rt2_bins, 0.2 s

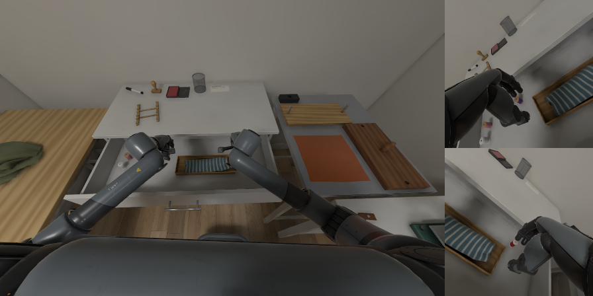R 519 -46 888, 0 -1 -100, 100 9 0, 46, tips 17 15 124, 26 78 124, 6 78 124, -13 40 66. L 493 262 888, -1 0 -100, -100 -9 1, 45, tips 17 -16 124, 26 -77 125, 6 -78 125, -13 -41 66. Base. Head 2 55. Camera 122 2 1464, 57 2 -82, 3 -100 0

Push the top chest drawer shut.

0 127 126 136 128 128 128 132 128 128 128 128 128 128 128 128 128 128 128 128 124 126 130 128 117 128 161 128 126 128 128 130 128 128 130 128 128 128 128 128 128 128 128 128
